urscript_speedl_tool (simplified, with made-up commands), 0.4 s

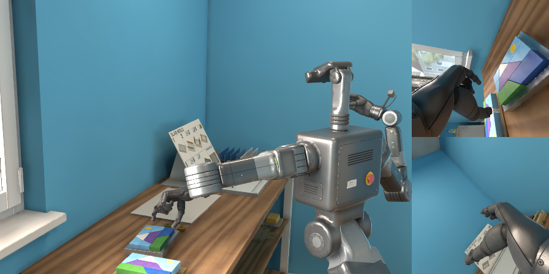R 596 275 2096, -100 -8 0, 3 -29 96, 96, tips 15 -12 123, 21 106 124, 4 106 125, -13 107 122, -28 104 102. L -128 629 1539, -33 75 -57, 94 24 -24, 39, tips 16 -10 124, 15 -83 126, 6 -44 72, -10 -41 62, -22 -40 57. Base. Camera 736, 0 21 98, 100 -2 0

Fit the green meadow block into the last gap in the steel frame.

right: speedl(in_tool([-0.001, 0.001, -0.001, 0.00, 0.00, 0.00]), a=5)
right: rq_move(0)
right: set_thumb([0.000, 0.000, 0.000])
right: set_index([0.000, 0.000, 0.000])
right: set_middle([0.000, 0.000, 0.000])
right: set_ring([0.000, 0.000, 0.000])
right: set_little([0.000, 0.000, 0.000])
left: speedl(in_tool([-0.008, 0.053, -0.033, 0.00, 0.00, 0.00]), a=5)
left: rq_move(151)
left: set_thumb([-0.003, -0.002, 0.000])
left: set_index([0.000, 0.000, 0.000])
left: set_middle([0.000, 0.000, 0.003])
left: set_ring([0.000, 0.000, 0.006])
left: set_little([0.001, 0.001, 0.004])
set_base([0.000, 0.000, 0.000])
